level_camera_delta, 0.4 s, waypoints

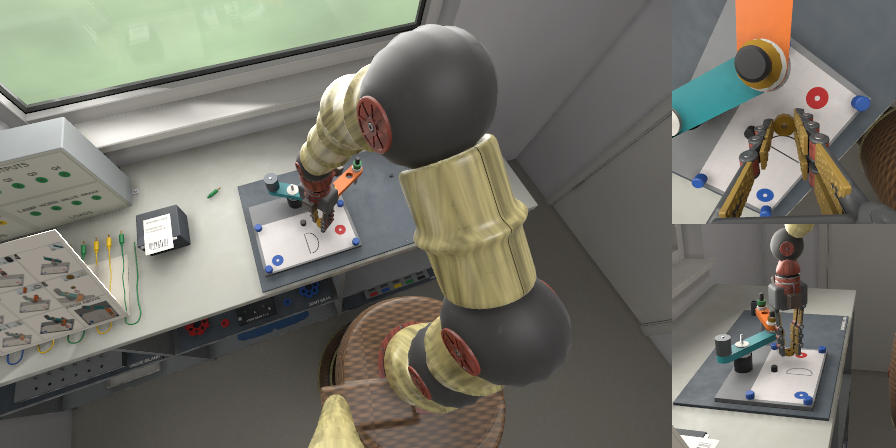R -43 804 404, 0 100 0, 82 0 -57, 27. Camera 875, 0 90 44, 100 0 0

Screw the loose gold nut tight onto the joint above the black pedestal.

R498417502500495500490
